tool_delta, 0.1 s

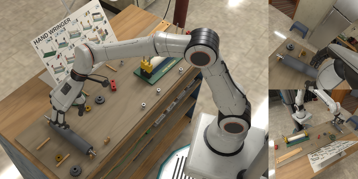R -242 1055 695, 1 100 1, -72 1 -69, 56, tips 22 28 177, 33 105 178, 9 105 178, -14 57 94, -30 56 84. Camera 1172, 1 78 63, 100 -1 0

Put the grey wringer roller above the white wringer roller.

R501535509499500488501t500500500i500500500m500500500r500500500l500500499
